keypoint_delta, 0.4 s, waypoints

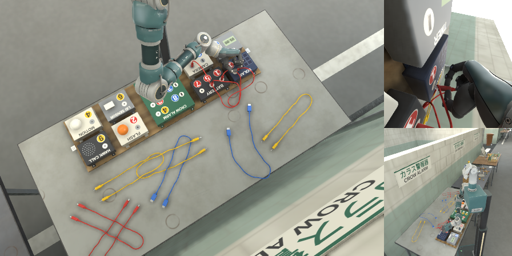R 219 1121 546, 47 49 -73, 86 -5 51, 0, tips 15 35 107, 24 54 109, 7 45 62, -11 44 55, -22 42 50. Base. Camera 1187, 0 97 24, 100 0 0

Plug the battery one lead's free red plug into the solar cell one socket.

R499500500496501497504501502t503511494i497491494m500500500r500500500l500500501 B500500500
